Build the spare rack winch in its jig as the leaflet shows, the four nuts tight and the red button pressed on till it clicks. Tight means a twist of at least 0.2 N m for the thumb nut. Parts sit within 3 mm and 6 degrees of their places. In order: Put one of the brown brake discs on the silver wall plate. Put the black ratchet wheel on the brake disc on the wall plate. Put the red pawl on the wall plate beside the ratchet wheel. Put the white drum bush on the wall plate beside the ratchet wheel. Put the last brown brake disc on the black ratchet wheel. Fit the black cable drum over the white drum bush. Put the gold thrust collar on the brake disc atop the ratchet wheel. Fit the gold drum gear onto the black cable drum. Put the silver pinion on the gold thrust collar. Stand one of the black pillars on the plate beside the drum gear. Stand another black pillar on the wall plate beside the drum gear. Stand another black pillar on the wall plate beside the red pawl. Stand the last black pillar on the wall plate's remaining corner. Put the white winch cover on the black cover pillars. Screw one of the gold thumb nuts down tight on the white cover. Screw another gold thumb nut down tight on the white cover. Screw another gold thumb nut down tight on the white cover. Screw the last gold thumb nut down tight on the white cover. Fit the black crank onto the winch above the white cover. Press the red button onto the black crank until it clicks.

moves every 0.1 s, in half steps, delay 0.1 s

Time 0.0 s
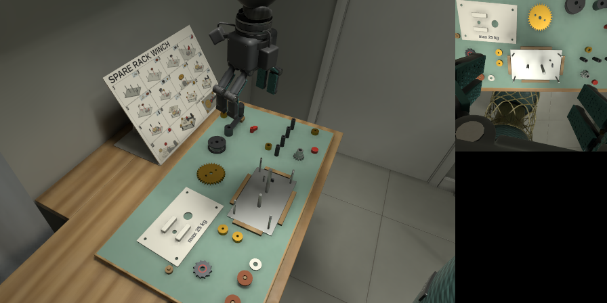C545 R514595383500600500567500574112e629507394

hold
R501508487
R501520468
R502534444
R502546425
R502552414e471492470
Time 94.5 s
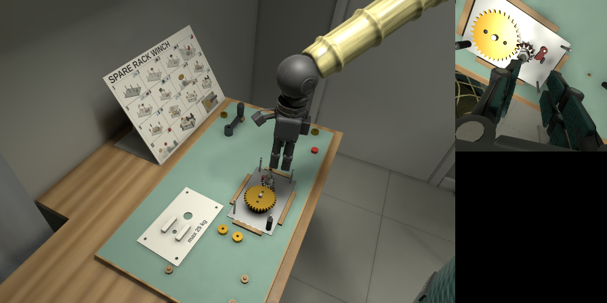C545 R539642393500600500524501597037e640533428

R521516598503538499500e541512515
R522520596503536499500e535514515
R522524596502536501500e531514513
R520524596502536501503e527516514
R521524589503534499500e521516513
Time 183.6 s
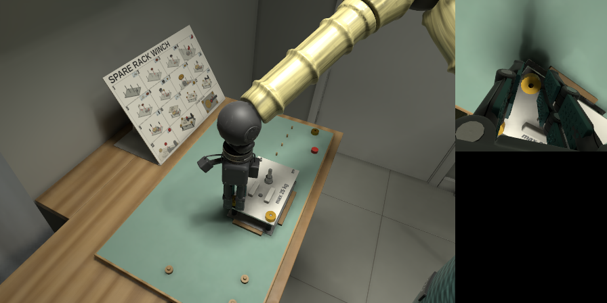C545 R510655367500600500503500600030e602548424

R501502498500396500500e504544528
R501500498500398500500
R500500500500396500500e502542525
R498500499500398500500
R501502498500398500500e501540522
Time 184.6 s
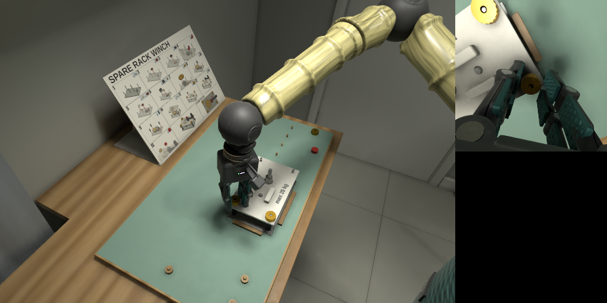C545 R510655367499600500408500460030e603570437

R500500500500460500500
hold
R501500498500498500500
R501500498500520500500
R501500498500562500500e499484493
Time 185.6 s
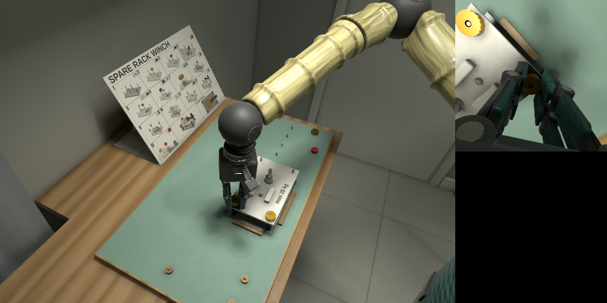C545 R510655367499600500400499502020e603566435

R500500500500604500500e498464480
R501500498501604498500
R501500498501604498500e495460476
R501498498500604500500
R500498500500604500500e497458471
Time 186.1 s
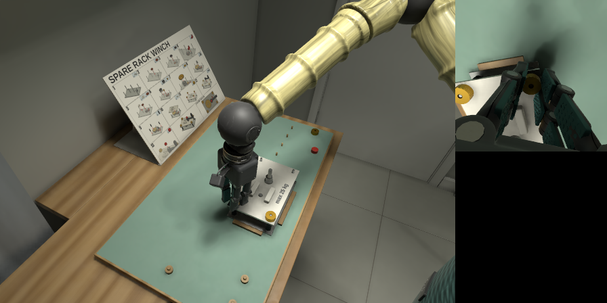C545 R510655367500600500440500580020e602555430

R501498498501604498500e496458468
R501498498500608500500e496454464
R501498498500608500500e493452460
R501498498501608498500e493450456
R501498498501610498500e491448449
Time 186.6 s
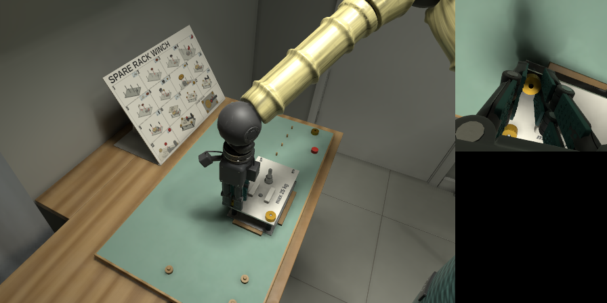C545 R510655367500600500546500589020e602543420

R501498498500612500500e491446444
R501498498500614500500e490444437
R501498498501614498500e488444432
R501498498501614498500e488446425
R499498497500600500500e488454430
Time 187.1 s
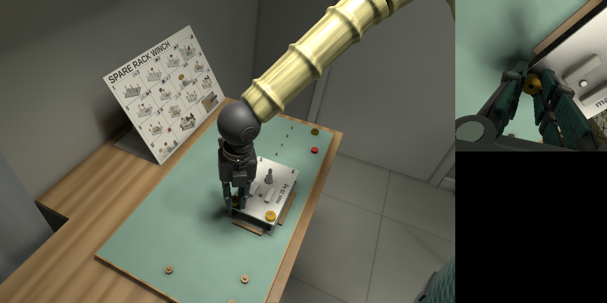C545 R510655367500600499600500501020e599528405

R499496497502556501500
hold
hold
R500496500500498500510
hold
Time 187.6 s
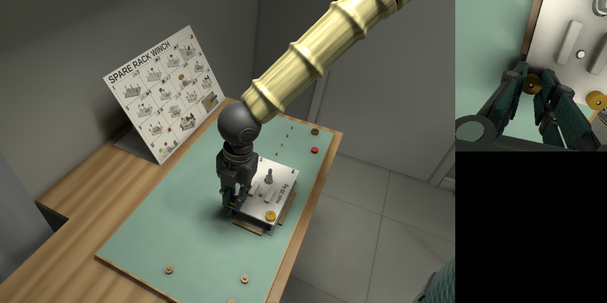C545 R510655367500600499590500456020e598522395

R501496498500500500500
R501500498
R498502499500498500500
R500500500500464500500e505518530
R500500500500418500500e510540563
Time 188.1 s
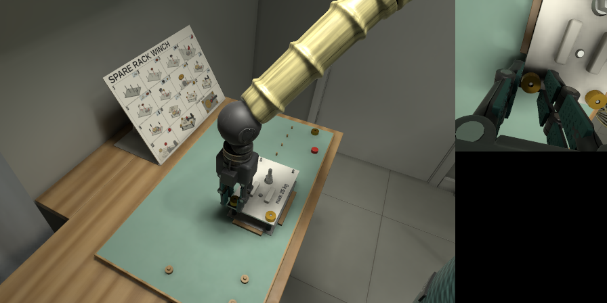C545 R510655367500600499590499456030e598522395

R501502503500394500500e510554574
R499502502500388500500
R501500498500386500500e509556565
R501500498500386500500e508560562
R500502500500388500500e506556552
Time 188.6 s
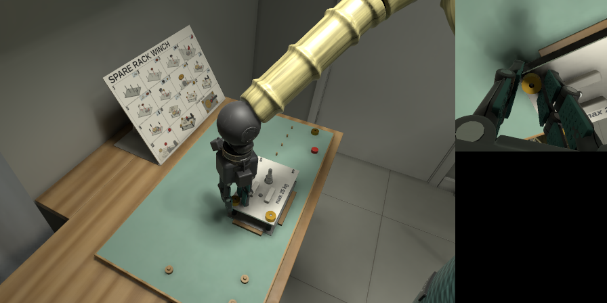C545 R510655367500600500592500538030e601535413

R500502500500390500500e505552545
R498500499500392500500e504550541
R500500500500392500500e502548536
R500502500500394500500e503546534
R501502498500396500500e502546531
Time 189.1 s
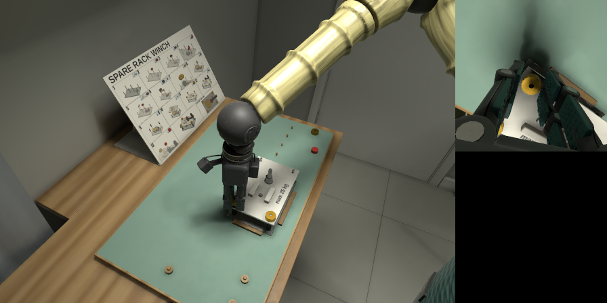C545 R510655367500600500500500600030e602549425

R501500498500396500500
R500500500500398500500e502540525
R501500498500398500500
R498500499500398500500e501540522
R498500499500396500500
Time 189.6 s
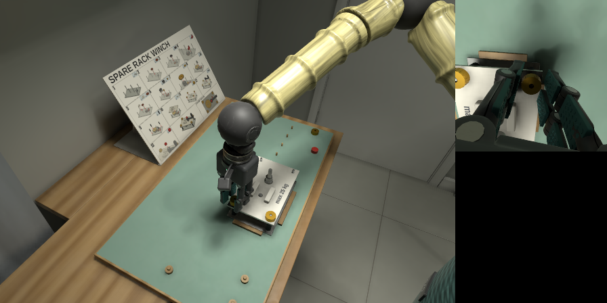C545 R510655367500600500422500562030e603561433

R500502500500396500500e501538518
R501500498499396502500
R501500498500396500500e500534515
R500500500500398500500
R500502500500422500482e502526512
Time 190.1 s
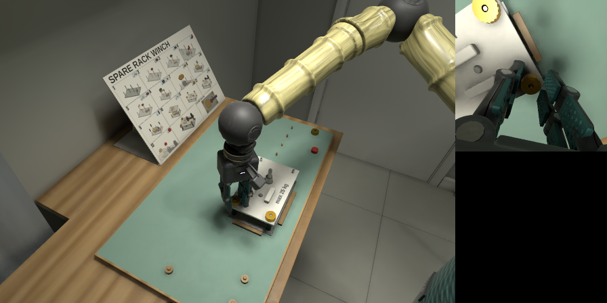C545 R510655367499600500406499467030e603571438

R500500500500462500500
hold
hold
R500500500500524500500
R501500498500566500500e500482494
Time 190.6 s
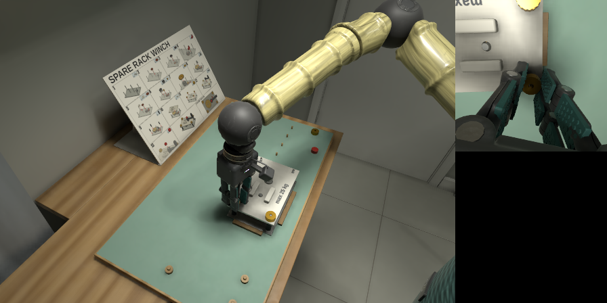C545 R510655367500600500430500429021e603574439

R501500498500596500500
R501500498500604500500e499468487
R501500498501604498500
R500500500500604500500e499466482
R500498500500602500500e499468482
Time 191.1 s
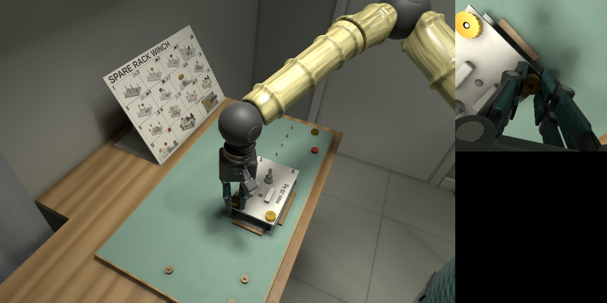C545 R510655367499600500400499494020e603566436

R500498500501602498500e496464479
R501498498501604498500e495460476
R501498498500604500500e498460475
R500498500500604500500e496458472
R500498500501604498500e495456470
